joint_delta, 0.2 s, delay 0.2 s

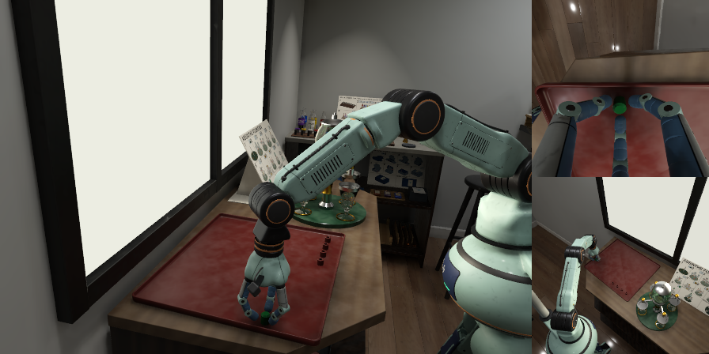R joints -35 57 65 -3 54 68, 520 372 30, 0 0 -100, 85 -52 0, 29, tips 0 -23 147, 20 11 146, -20 11 146. Torso joints 315. Base. Camera 352 1048 562, 25 -92 -31, -96 -27 4

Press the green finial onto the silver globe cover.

R499505501500494501477t500510498i490495498m508495497 B500500500
